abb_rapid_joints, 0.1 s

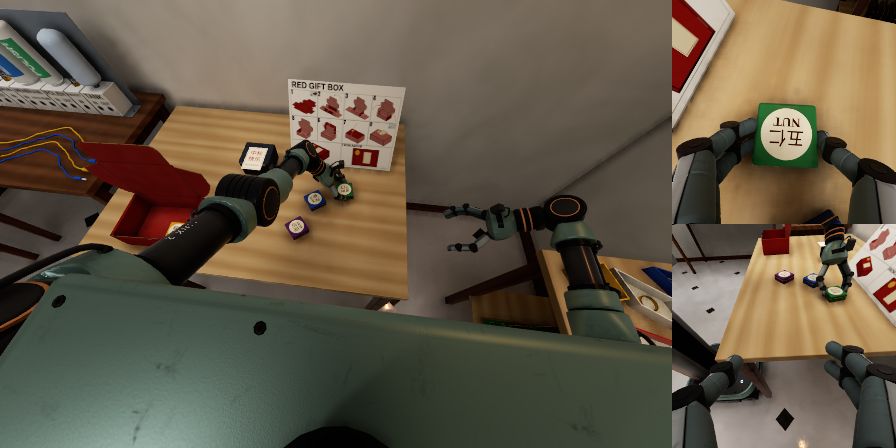R joints 4 41 86 95 -92 -1, 440 -293 152, 2 81 -59, 100 -2 1, 90, tips 0 -54 146, 12 53 147, -12 53 147. L joints 51 -6 15 33 -61 1, 642 43 23, 11 -55 -83, -98 -19 0, 61, tips 0 41 145, 12 -36 147, -12 -36 146. Torso joints 756. Base. Camera 117 6 738, 46 6 -89, 12 -99 0
T_ROB_R: MoveAbsJ [4.2,41.1,86.3,94.9,-91.5,-0.5], vmax, fine, tool0;
T_ROB_R: g_MoveTo 89.9;
T_ROB_R: Set_thumb [0.0,-54.0,145.7];
T_ROB_R: Set_index [11.5,53.1,146.9];
T_ROB_R: Set_middle [-11.5,52.9,146.9];
T_ROB_L: MoveAbsJ [51.4,-5.9,15.4,33.3,-61.4,0.6], vmax, fine, tool0;
T_ROB_L: g_MoveTo 60.7;
T_ROB_L: Set_thumb [0.0,41.5,145.4];
T_ROB_L: Set_index [11.5,-36.4,146.8];
T_ROB_L: Set_middle [-11.5,-36.3,146.5];
Set_torso [756.2];
Set_base [0.0,0.0,0.0];

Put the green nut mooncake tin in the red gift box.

T_ROB_R: MoveAbsJ [4.1,41.1,86.4,94.9,-91.5,-0.5], vmax, fine, tool0;
T_ROB_R: g_MoveTo 90.4;
T_ROB_R: Set_thumb [0.0,-53.7,145.4];
T_ROB_R: Set_index [11.5,53.5,146.8];
T_ROB_R: Set_middle [-11.5,53.5,146.6];
T_ROB_L: MoveAbsJ [47.8,-6.0,23.7,31.7,-65.5,3.3], vmax, fine, tool0;
T_ROB_L: g_MoveTo 45.8;
T_ROB_L: Set_thumb [0.0,25.1,143.4];
T_ROB_L: Set_index [11.5,-23.5,144.8];
T_ROB_L: Set_middle [-11.5,-22.5,144.5];
Set_base [0.0,0.1,0.0];
